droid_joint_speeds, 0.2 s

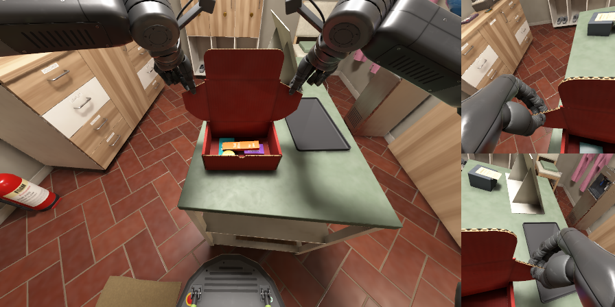R joints 114 42 -80 101 66 -92 94, 591 -178 212, 15 25 -96, 84 -54 -1, 0, tips 13 40 124, 23 51 125, 7 55 126, -10 42 56, -22 41 51. L joints 137 31 -111 98 81 -75 106, 592 114 213, 16 -26 -95, -84 -54 1, 0, tips 13 -40 124, 23 -51 125, 5 -55 126, -10 -42 57, -22 -41 52. Torso joints 170. Base. Head 0 41. Camera 169 0 443, 62 0 -78, 1 -100 0

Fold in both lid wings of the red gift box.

[0.05, -0.05, -0.03, 0.09, 0.07, -0.20, 0.73, 1.00, 0.000, 0.000, 0.000, 0.000, 0.000, 0.000, 0.000, 0.000, 0.000, 0.000, 0.000, 0.000, 0.000, 0.000, 0.000, 0.02, -0.06, 0.05, 0.07, 0.09, -0.21, 0.68, 1.00, 0.000, 0.000, 0.000, 0.000, 0.000, 0.000, 0.000, 0.000, 0.000, 0.000, -0.005, -0.004, -0.002, -0.006, -0.006, -0.002, 0.000, 0.000, 0.00, 0.00, 0.00]
